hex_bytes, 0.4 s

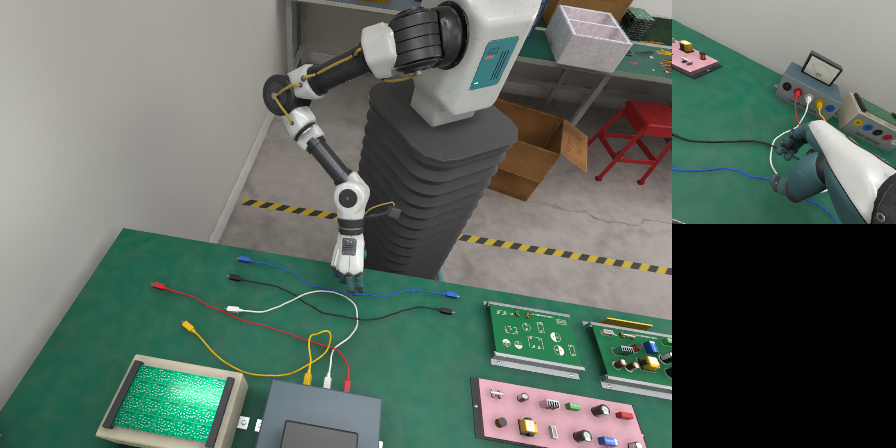R 120 789 441, 22 97 -9, -20 -4 -98, 28, tips 15 26 124, 24 69 126, 6 68 125, -10 40 66, -21 39 60. Base. Camera 870, 6 78 62, 100 -8 0

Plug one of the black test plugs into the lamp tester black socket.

8338038068007F07FFB49800800800800800800800800800800800800800800800A97BA480A
